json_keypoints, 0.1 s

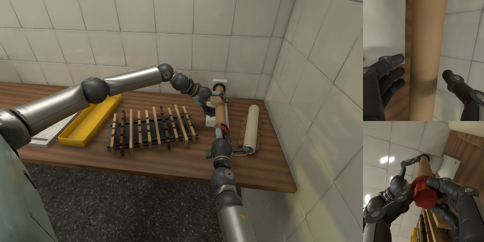R 728 -44 124, 78 63 0, 22 -27 -94, 34, tips 0 -23 144, 23 14 144, 0 29 147, -23 13 144. L 875 78 122, 64 -50 -58, 37 -47 80, 63, tips 0 41 145, 23 -39 147, 0 -39 147, -23 -39 147. Base. Camera 206 -361 630, 55 57 -61, 72 -69 0
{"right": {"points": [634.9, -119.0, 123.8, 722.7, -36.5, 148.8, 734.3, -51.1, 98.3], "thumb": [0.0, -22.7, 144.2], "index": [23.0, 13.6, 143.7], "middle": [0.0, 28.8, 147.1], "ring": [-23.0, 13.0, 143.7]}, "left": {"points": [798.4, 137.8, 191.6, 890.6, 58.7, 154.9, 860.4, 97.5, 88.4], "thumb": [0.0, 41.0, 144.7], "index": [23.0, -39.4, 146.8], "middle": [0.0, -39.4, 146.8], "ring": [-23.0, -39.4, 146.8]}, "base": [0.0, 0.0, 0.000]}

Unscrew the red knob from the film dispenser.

{"right": {"points": [635.2, -121.4, 121.1, 723.0, -38.6, 135.9, 735.5, -55.0, 103.5], "thumb": [0.0, 1.3, 134.1], "index": [23.0, 9.7, 142.7], "middle": [0.0, 3.3, 139.0], "ring": [-23.0, 9.6, 142.5]}, "left": {"points": [798.6, 137.4, 191.8, 890.9, 58.1, 155.3, 860.4, 97.2, 88.3], "thumb": [0.0, 41.5, 144.8], "index": [23.0, -39.8, 146.8], "middle": [0.0, -39.8, 146.8], "ring": [-23.0, -39.8, 146.8]}, "base": [0.1, -0.1, 0.000]}
